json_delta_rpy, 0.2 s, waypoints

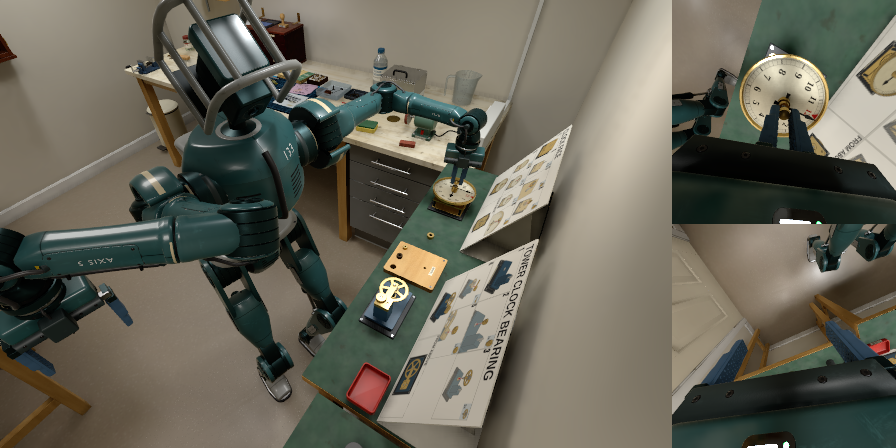R 212 -438 1151, 0 0 -100, 0 100 0, 110. L 298 580 958, 0 -1 -100, 88 47 0, 15. Base. Camera 694 -318 1671, -53 47 -71, 69 72 -3

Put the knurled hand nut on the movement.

{"left": {"position": {"x": 0.0, "y": 0.1, "z": -6.2}, "rotation": {"roll": 0.0, "pitch": 0.0, "yaw": -0.1}, "grip": 0.00}, "base": {"forward": -0.1, "left": 0.1, "turn_left": 0.0}}
